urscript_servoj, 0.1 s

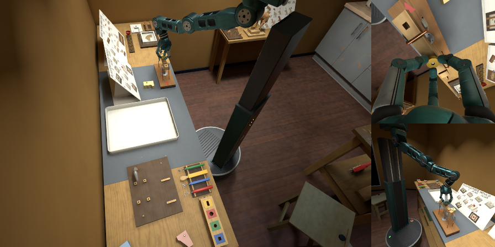R joints -7 57 23 3 -110 8, 601 64 997, 17 -2 -99, 99 -1 17, 24, tips 0 -20 151, 17 10 153, -17 10 152. Torso joints 839. Base. Camera -311 870 1863, 36 -45 -82, -73 -68 6
servoj([-0.1203, 0.9967, 0.3932, 0.0591, -1.9174, 0.1449])
rq_move(214)
set_thumb([0.000, -0.020, 0.151])
set_index([0.017, 0.010, 0.153])
set_middle([-0.017, 0.010, 0.152])
set_torso([0.839])
set_base([0.000, 0.000, 0.0000])

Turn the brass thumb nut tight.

servoj([-0.0885, 0.9259, 0.5514, 0.2993, -1.9167, 0.6127])
rq_move(240)
set_thumb([0.000, -0.013, 0.149])
set_index([0.006, 0.003, 0.147])
set_middle([-0.008, 0.004, 0.147])
set_base([0.000, 0.000, -0.0001])
